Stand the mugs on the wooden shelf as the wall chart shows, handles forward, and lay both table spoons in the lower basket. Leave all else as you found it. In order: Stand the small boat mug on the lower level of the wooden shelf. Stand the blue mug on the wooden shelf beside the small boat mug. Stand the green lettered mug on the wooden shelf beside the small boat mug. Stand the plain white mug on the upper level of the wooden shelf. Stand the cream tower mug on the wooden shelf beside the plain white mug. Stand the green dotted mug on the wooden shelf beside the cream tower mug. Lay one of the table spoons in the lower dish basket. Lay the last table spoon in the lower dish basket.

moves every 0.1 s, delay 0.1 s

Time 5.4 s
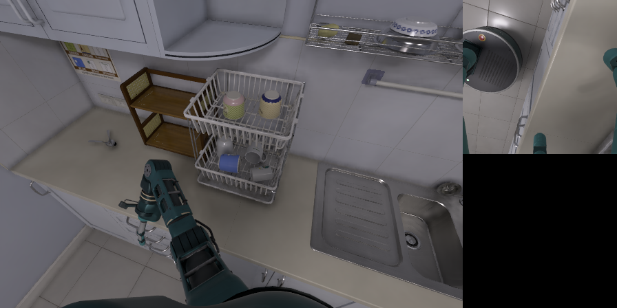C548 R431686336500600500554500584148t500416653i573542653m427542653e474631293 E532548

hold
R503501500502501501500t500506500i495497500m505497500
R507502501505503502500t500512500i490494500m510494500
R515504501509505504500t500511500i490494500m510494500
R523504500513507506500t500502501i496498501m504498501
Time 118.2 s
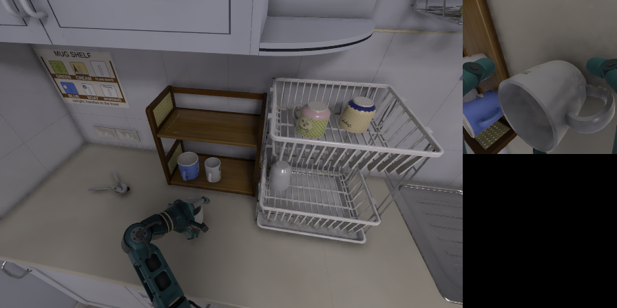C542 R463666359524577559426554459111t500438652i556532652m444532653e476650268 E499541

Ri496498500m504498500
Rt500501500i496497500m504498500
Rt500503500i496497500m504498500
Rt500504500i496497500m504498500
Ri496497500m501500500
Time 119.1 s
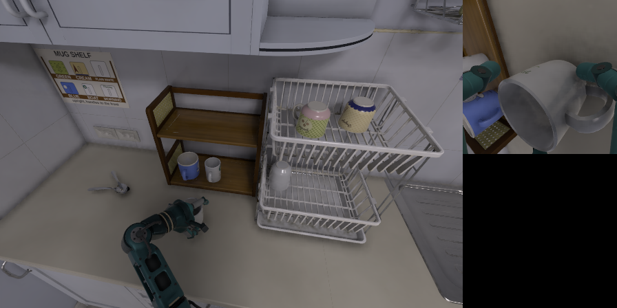C542 R463666359524577559426554459096t500443652i546527652m449530652e476650268 E499541

Rt500504500i496497500
Rt500505500i496498500
Rt500505500i496498500
Rt500505500i499500500
Rt500505500
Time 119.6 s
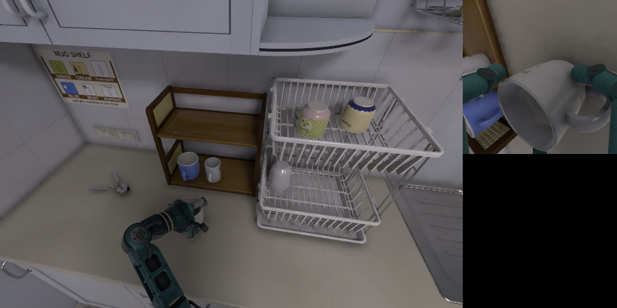C542 R463666359524577559426554459088t500450652i541524653m448530652e476650268 E499541

Rt500500501
Rt500511499i484491497m516491499
Rt500523494i470483490m532481494
Rt500532490i461478483m543475488
Rt500529491m543475487
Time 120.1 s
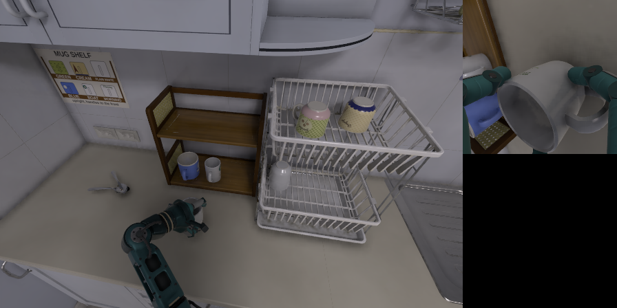C542 R463666359524577559426554459079t500458651i537521652m449529652e476650268 E499541

Rt500523493m545475487
R500497501i465481484m544475488
R500491501i466482484m544475488
R500484500i466483484m544475488
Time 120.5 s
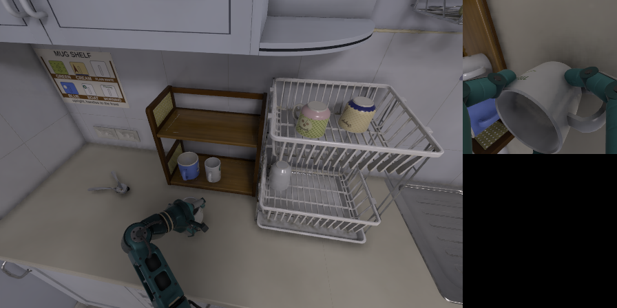C542 R463666358524578558426554459075t500461651i534519652m448530652e476649268 E499541

R500481500i467484484m544475488
R500484499i467485484m544475488
R500491499i467485484m544475488
Ri466486484m544476488
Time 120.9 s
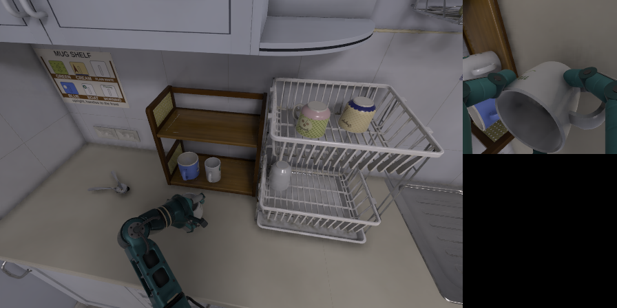C542 R463659359524577559426554459075t500461651i533519652m448530652e475649269 E499541

Ri466486484m544476488
Ri466487484m545476488
R504497503i466487484m545476488
R511493509498501501500i465488484m545476488
R521489519496501501500i465488485m545476488
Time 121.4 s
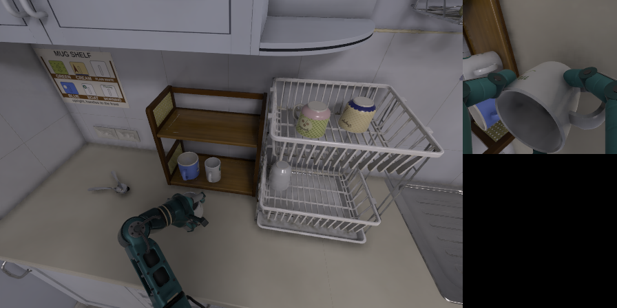C542 R464659359524578558426554459075t500461651i533519652m448530652e475649270 E499541

R530488528495501501500t499520494i465489485m545476488
R539490535495501501500i465489485m545476488
R545491540495502502500i465489485m544476488
R547493543495502502500i465490485m544476488
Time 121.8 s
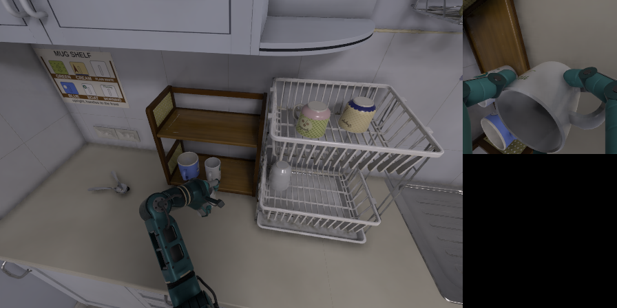C542 R477655371524582552425549457075t500461651i533519652m448530652e477646278 E499541

R546495544496501501500t499520494i465490485m544476488
R542498543497501501500t499519494i465490485m544476488
R536501541498500502500t499519494i465491485m544476488
R529504538500499503500t499519494i465491485m544476488
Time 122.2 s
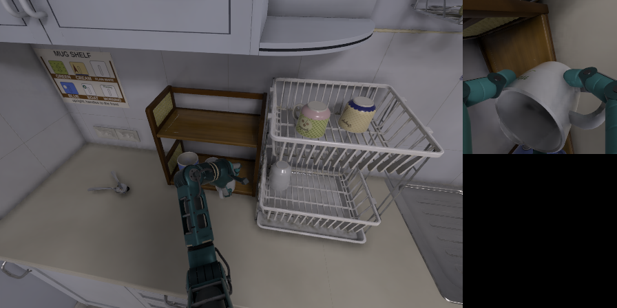C542 R495654389523586546423545455075t500461651i533519652m448530652e482639293 E499541

R523506534500499503500t499519494i465491485m544476488
R516506528500498503500t499519495i465492486m544476488
R510507522500498503500t499518495i465492486m544476488
R505509515t499518495i465492486m544476488
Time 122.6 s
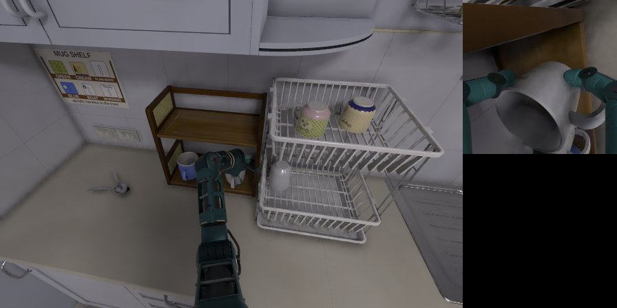C542 R504657402518587546422541453075t500461651i533519652m448530652e487631303 E499541

R502510508501499501500t499518495i465493486m544476488
R500508503t499518495i465493486m544476488
Rt499518495i465493486m544476488
Rt499518495i465494486m544476488
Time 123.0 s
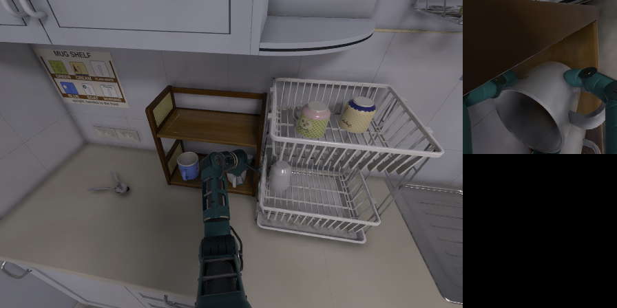C542 R506660405517587546422540452075t500461651i533519652m448530652e489629305 E499541

Rt499517495i465494486m544476488
Rt499517495i465495486m544476488
Rt499517495i465495486m544476488
R500501500499500500500t499513497i474492491m535482494
Rt500504499i491498498m512494500
Rt500499500i501500500m499500500
Rt500499500i501501500
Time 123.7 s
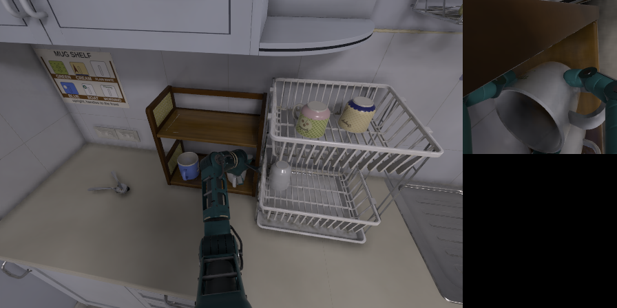C542 R505660406517587546422540452076t500461651i533519652m447530652e489629306 E499541

Rt500498500i501501500m499500500
R499500500t500498500i502501500m499501500
Rt500493500i506504500m496502500
Rt500482500i516509500m491505500
Rt500478501i519511501m488507501
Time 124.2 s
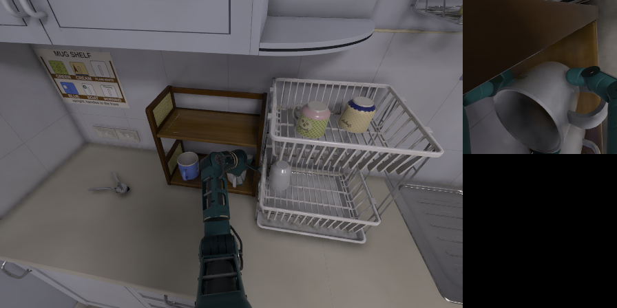C542 R505661405516587546422540452084t500456651i537521652m444532652e489629306 E499541

Rt500480501i519511500m485509500
R500500500i512507500m487508499
Rm490505498
Rt500498500
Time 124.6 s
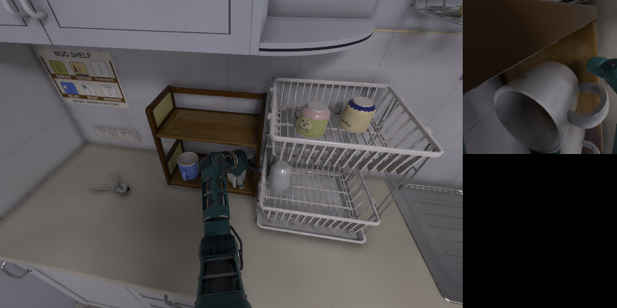C542 R505660405517587546422540452127t500433653i557533653m429541653e489629306 E499541

hold
Rm499500500
Rm501500500
Rm501499500
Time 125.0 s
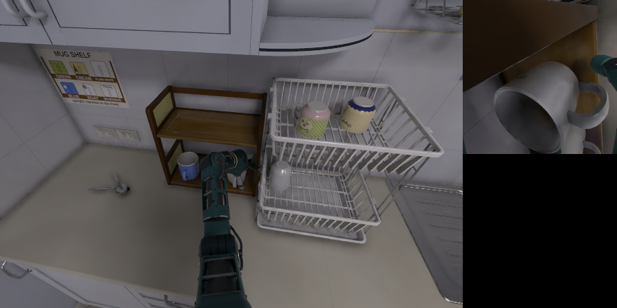C542 R505661405517587546422540452137t500429653i561535653m423544652e489629306 E499541

Rm501499500
Rm501499500
hold
hold
hold
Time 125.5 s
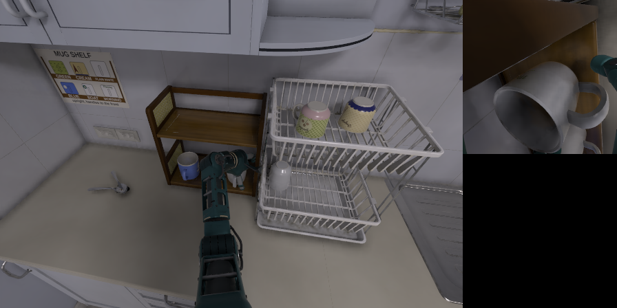C542 R505661405517587546422540452133t500429653i561535653m427542652e489629306 E499541

hold
Rm500500499
hold
Rm500500499
Rm499500500
hold
hold
hold
hold
hold
hold
hold
hold
Rm499501500
hold
hold
hold
hold
hold
hold
hold
hold
Rm501500500
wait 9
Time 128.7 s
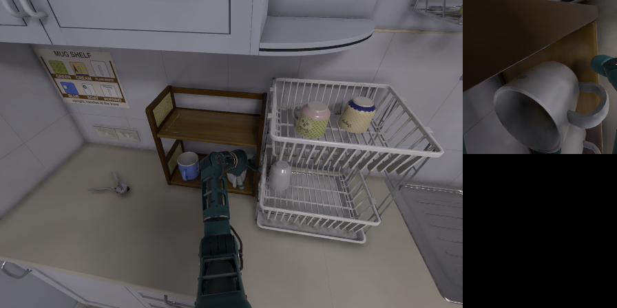C542 R505661405517587546422540452133t500429653i561535653m427542653e489629306 E499541

hold
hold
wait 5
R499490497
R497480493m499501500
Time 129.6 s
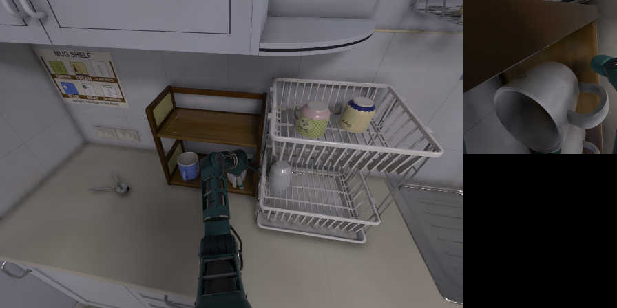C542 R505661405517587546422540452133t500429653i561535653m428542653e489629306 E499541

R495476490501500501500
R494480487501501502500
R489486483502502504500
R484492477503504507500
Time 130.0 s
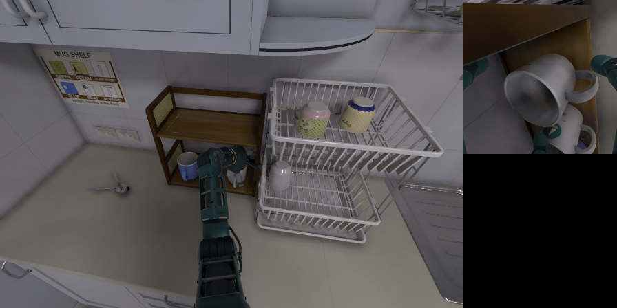C542 R504652402516587547421539453133t500429653i561535653m427542653e488630304 E499541

R479493468505505511500m501499500
R476491460505505515500m503498500
R480489453505504519500m504498500
R486487449505502523500m503498500
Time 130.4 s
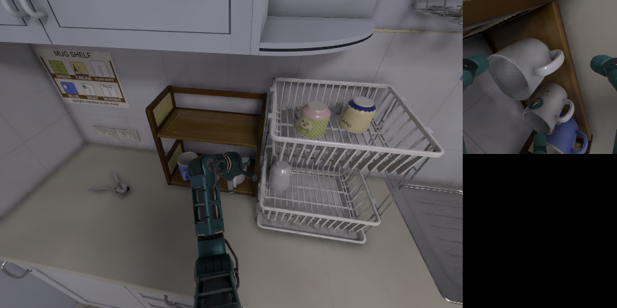C542 R495649390506585552413530460132t500429653i561535653m428541653e486637296 E499541

R494486445506500527500m503498500
R498484443506499529500m503498500
R504485445505499527500m504498499
R508486451504499524500m504498499
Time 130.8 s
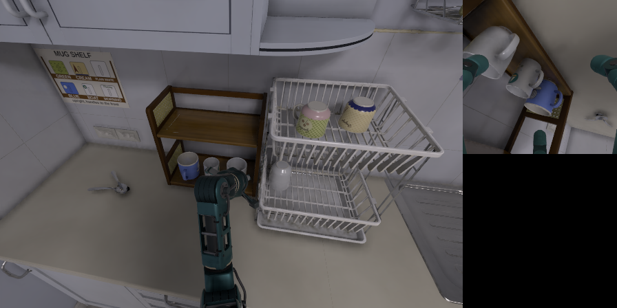C542 R490643368478577559407501463129t500429653i561535653m433539653e492646282 E499541

R512489461503500520500m503498500
R516491469503500517500m503498500
R522492478503500513500m502499500
R528492484503500511500
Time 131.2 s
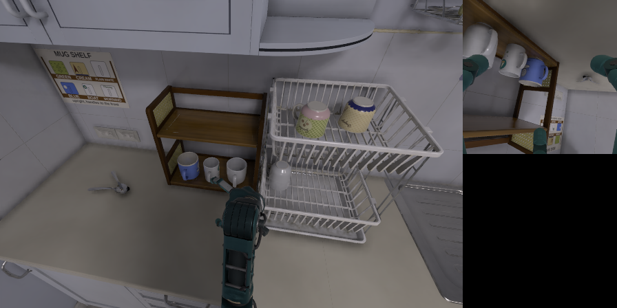C542 R494637351457564563410477462125t500429653i561535653m438536653e499651271 E499541

R536493491504500509500
R543494495506499509500
R551494500508499509500
R554493505509499509500
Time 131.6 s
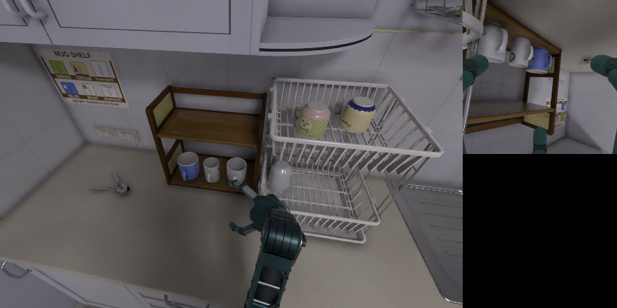C542 R508634347448553567415467460124t500429653i561535653m439535653e506652266 E499541

R551494510508500508500
R545496514506500506500
R537497521502500504500
R532498528499500502500
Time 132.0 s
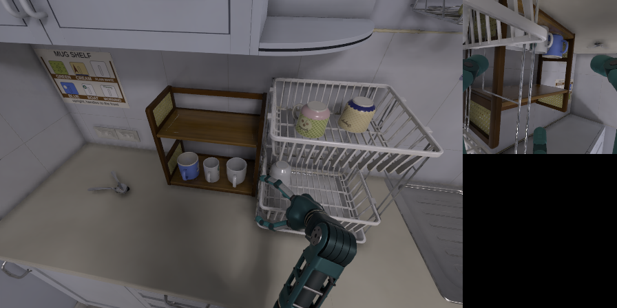C542 R528631350442539571419462455124t500429653i561535653m439535653e516650267 E499541

R530499539497499501500
R530501546495499499500
R527505547495500498500
R523511543496501498500
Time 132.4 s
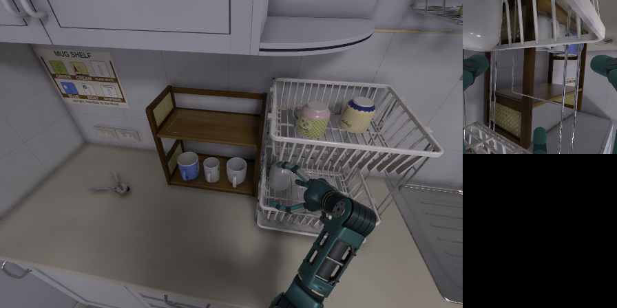C542 R541631364440540569421459455124t500429653i561535653m439535653e527641278 E499541

R519519537497503500500
R517525533497505503500
R515531528497507506500
R514532523497509508500
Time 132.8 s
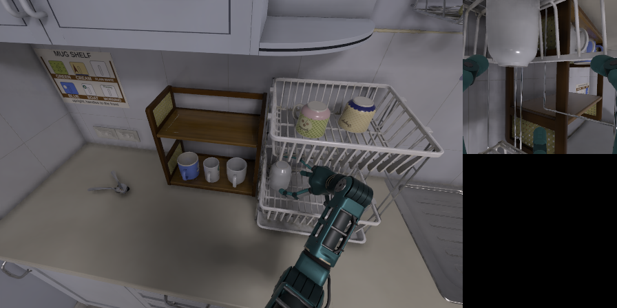C542 R550638380441543568421455459124t500429653i561535653m439535653e532634288 E499541

R511531518497510508500
R507525513498508507500
R503515507499505504500
hold
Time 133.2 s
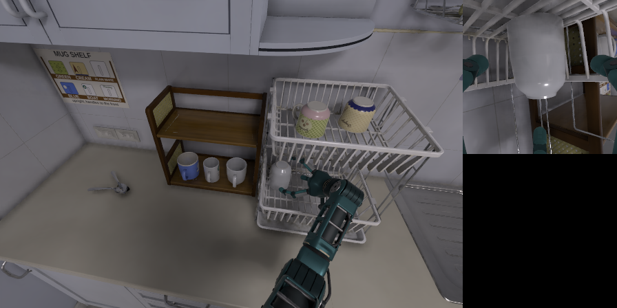C542 R555648387444539573422446469124t500429653i561535653m439535653e533631290 E499541

R500500500500501500500
hold
R499501501t500502500i498499500m502499500
R494504508t500504500i496498500m504498500
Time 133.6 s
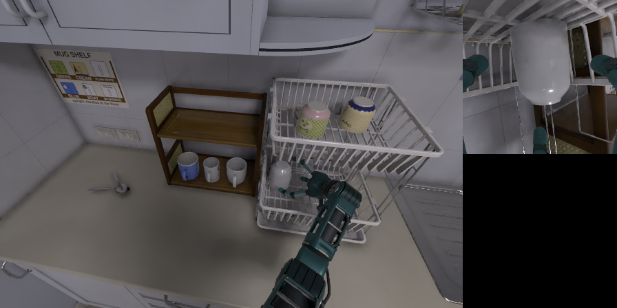C542 R556651389445538574422444471124t500429653i561535653m439535653e533631290 E499541

R489507515t500504500i496498500m504498500
R485509520t500503500m503498500
R486510520i496498500m504498500
R488508516t500512501i482490501m518490501
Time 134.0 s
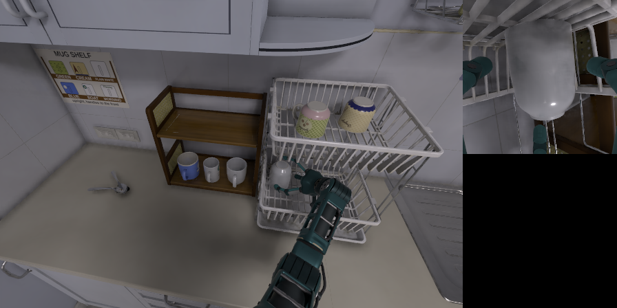C542 R551654395445538574422444471115t500434653i557533653m443533652e531630293 E499541

R491506511t500501500i499499500m502499500
R495503506i505503500m496503500
Ri509505499m491505499
Ri504502499
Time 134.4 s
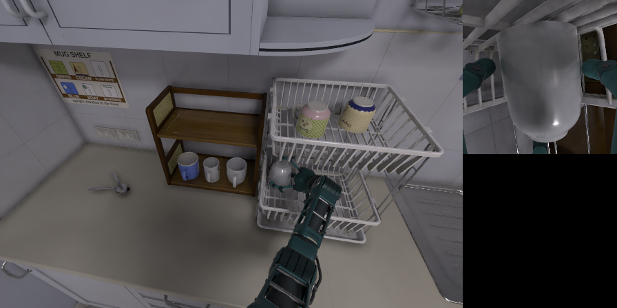C542 R548656399445538574422444471109t500436653i554531653m446531653e530629296 E499541

Rm498501500
Rt500507500i498499500m502499500
Ri495497500m504498500
Rt500505500
Rt500501500i495497500m504498500
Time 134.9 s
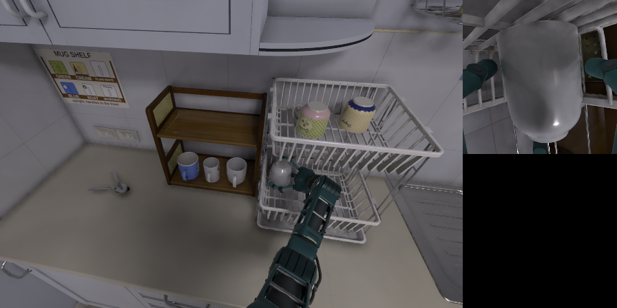C542 R548656399445538574422444471107t500440653i554531652m445532653e530629296 E499541

Ri495497500m504497500
Rt500501500i495497500m504497500
Rt500502500i495497500m504497500
Rt500503500i499500500m504497500
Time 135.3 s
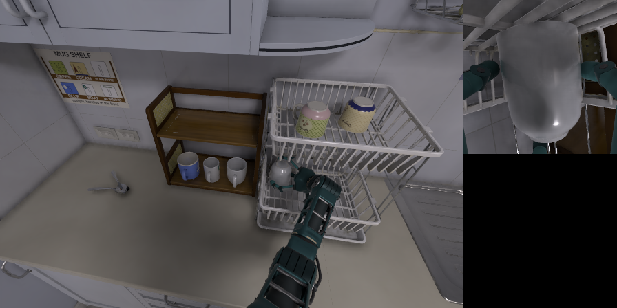C542 R548656399445538574422444471098t500442653i548528652m450529652e530629296 E499541

Rt500503500m501500500
Rt500503500
Rt500504500
Rt500504500
Rt500499500
Rt500511499i484491499m516491499
Rt500524495i468482493m532482493
Rt500533492i458476486m542476486
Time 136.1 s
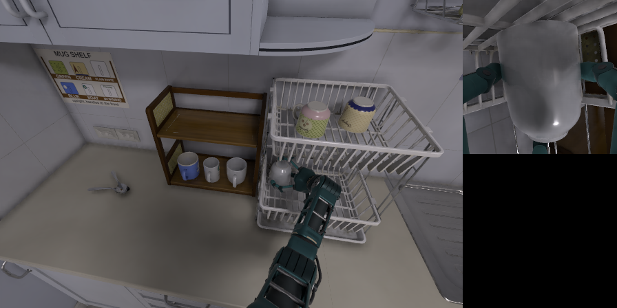C542 R548656399445538574422444471091t500448652i547527652m453527653e530629296 E499541

R500500500
R500495500m539478487
R501489501i458476485
R501483501t500528493i457475485m537479487
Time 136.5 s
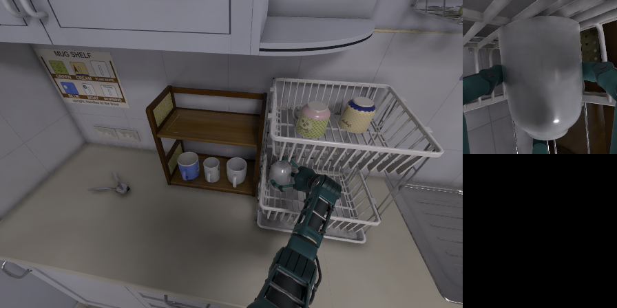C542 R548655399445538574422444471085t500452652i548527652m457525652e530629296 E499541

R500481500t500528493m533482489
R499486499t500529492i457475484m527486490
Ri457474484m524488492
R500498500i458474484m524488492
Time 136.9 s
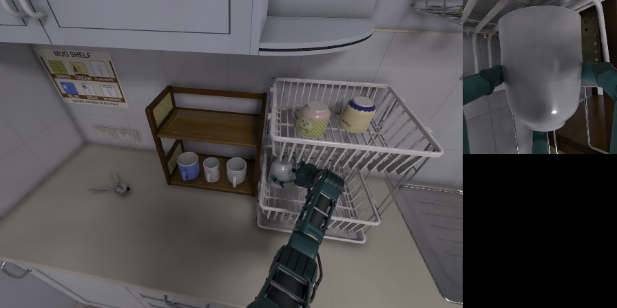C542 R548649399445538574422444471079t500452652i547527652m464521651e530628296 E499541

Ri458473484m525488491
R500498499i458473484m525488491
R499494492503498497500i458473484m525488492
R498488484506496494500i459472484m525488492
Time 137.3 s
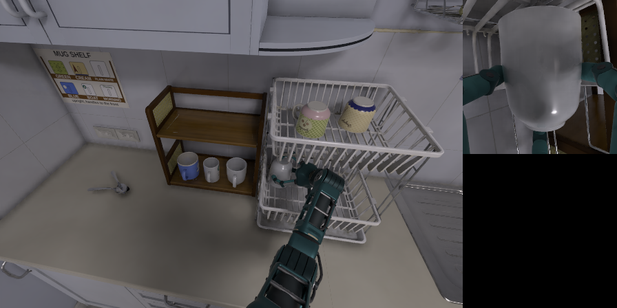C542 R548649399445538574422444471079t500452652i547527652m464521651e530628296 E499541

R497479472510494489500i459472484m525488492
R495471461512492485500i459471484m525489492
R491466450513491482500i459471484m525489492
R487463444513490482500i459470484m525489492
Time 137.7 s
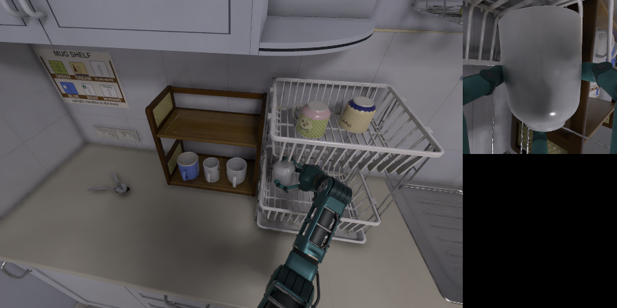C542 R546640386445538574417463458079t500452652i547527652m464521652e527635288 E499541

R485464442511490483500i459470483m525489492
R485467444508492485500i460470484m524490493
R484472450504493488500i460470484m524490493
R484477455500494490500i460470484m524490493
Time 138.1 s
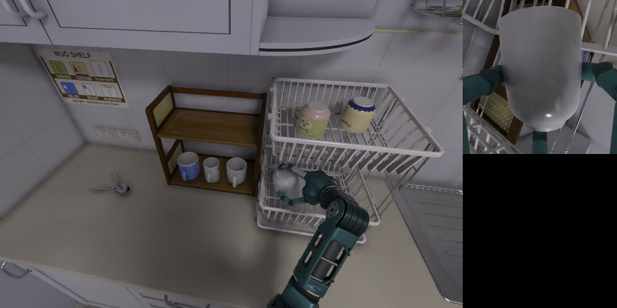C542 R541626364446541573417489445079t500452652i547527652m464521652e524644276 E499541

R483484457495494491500i460470484m523491493
R482491458491495493500t501529492i461469484m523491493
R479498463489495494500t501529492i461469484m523491493
R477502469489495494500t501529492i461469484m522492493
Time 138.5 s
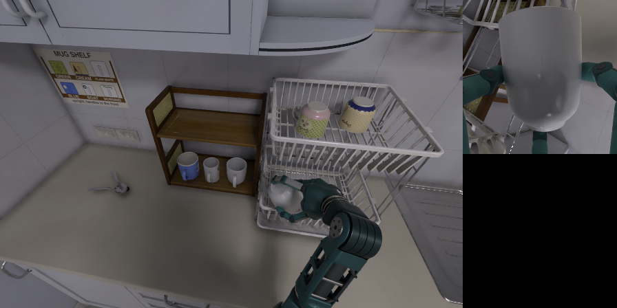C542 R534621348447551567420495440079t500452652i547527652m464521652e524645272 E499541

R474504478491494494500i461469484m522492494
R472506487492494495500t501529492i461468484m521492494
R468508497493494495500t501529492i461468483m521493494
R464510505494494494500t501529492i461468483m521493494
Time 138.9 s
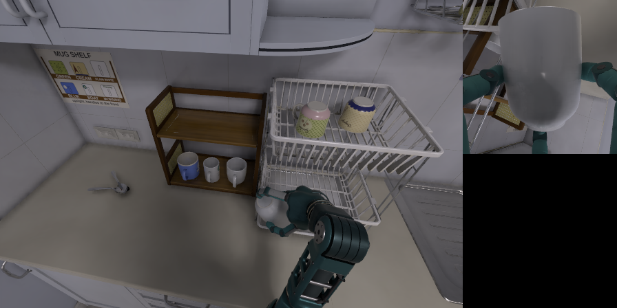C542 R524623338447564556424494436079t500452652i547527652m464521652e522645274 E499541

R458514514495495492500t501530492i462468483m520493494
R454517520496497489500t501530492i462468484m520494495
R453521521497500485500t501530492i463468485m520494495
R456522519498504483500t501530492i463468484m519494495
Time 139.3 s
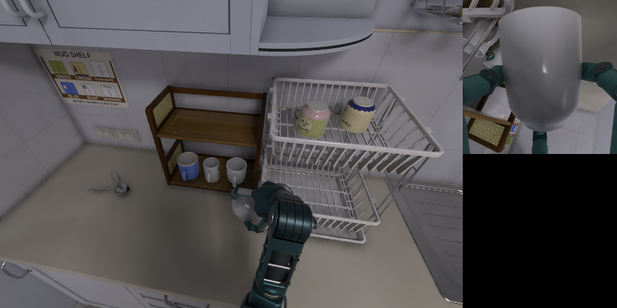C542 R508629343452574547427497431079t500452652i547527652m464521652e511646278 E499541

R459523516500506482500t501530492i463467484m519495495
R461522514501507480500t501530492i463467484m519495495
R461523512502508479500t501530492i463467484m519495495
R460523512503509478500t501530492i464467484m519496495
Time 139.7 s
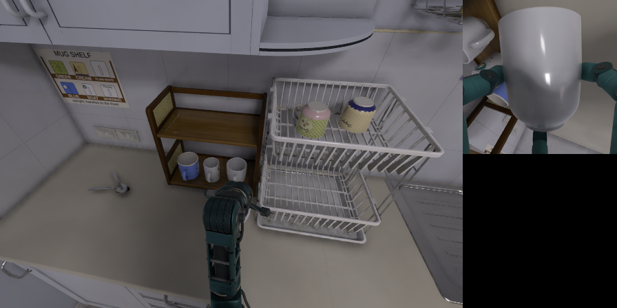C542 R489641351480585549424518437079t500452652i547527652m464521652e494649275 E499541

R459525512504510476500t501530492i464466484m519496495
R457527511505510475500t501530492i464466484m519496496
R457527510506510474500t501530492i464466484m519497496
R459525509507509475500t501530492i465466485m518497496
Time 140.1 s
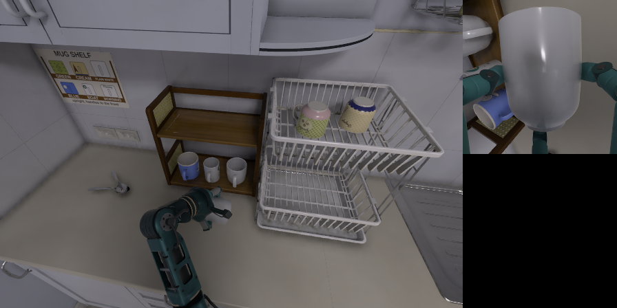C542 R473652356516583554428547449079t500452652i547527652m464521652e481650270 E499541

R465521508507507479500t501530492i465465485m519497496
R471518506507505482500t501530492i465465485m519497496
R478514504506503486500t501530492i466465485m519498496
R482511503504502489500t501530492i466465485m518498496
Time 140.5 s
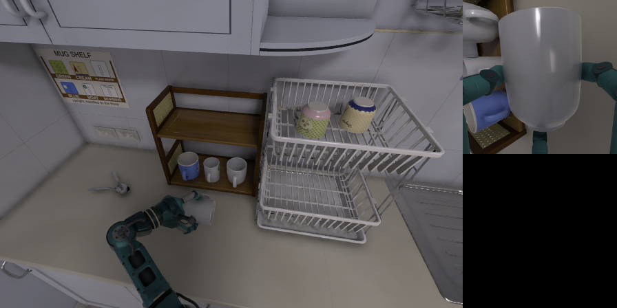C542 R460660359544568558441571461079t500452652i547527652m464521652e470647271 E499541

R487508502503502492500t501531492i466464485m518498496
R491506501502501494500t501531492i466464485m518499496
R495503500501500497500t501530492i467464485m518499496
Rt501530492i467464485m518499496
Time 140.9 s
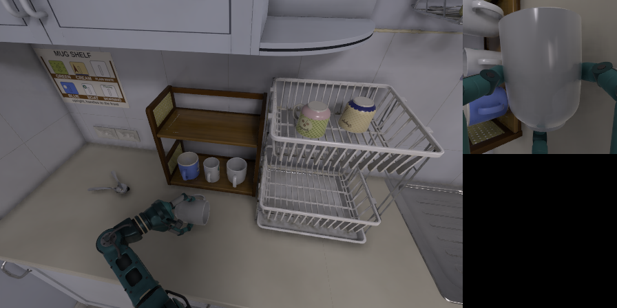C542 R455664360552561560448578465079t500452652i547527652m463521652e464643274 E499541

Rt501530492i467464485m519499496
Rt501530492i467464485m519499496
Rt501530492i467464485m519500496
Rt501530492i467464485m519500496
R500502500498501500500t501530492i467464485m519500496
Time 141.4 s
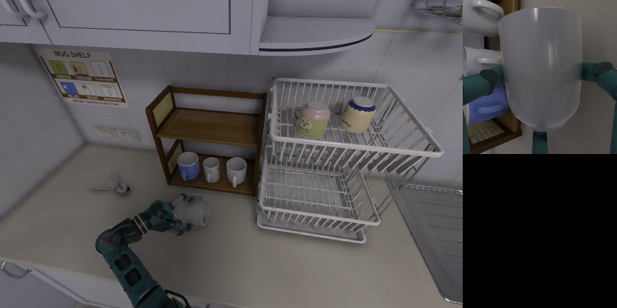C542 R455664360552561560448578465079t500452652i547527652m464521652e464643274 E499541

R500506501493501500500t501530492i467464485m519500496
R500510501489501501500t501530492i467464485m519500496
R499513501488501501500t501530492i467464485m519500496
R499514501490501501500t501530492i467464485m519501496
